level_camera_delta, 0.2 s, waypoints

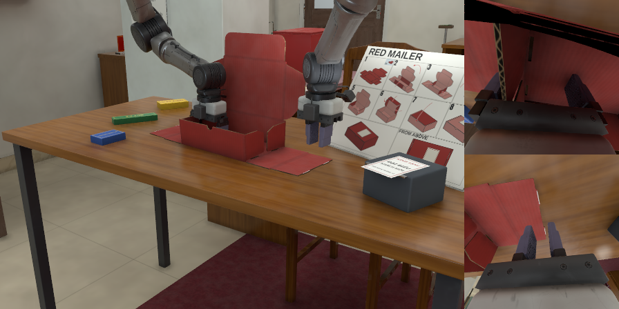R 204 335 1106, 0 100 0, 74 0 -68, 24. L -75 390 1359, -4 100 3, 74 5 -68, 93. Base. Camera 1208, 0 32 95, 100 1 0

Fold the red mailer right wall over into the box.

R516528480500500500500 L499512501501499500501 B500500500
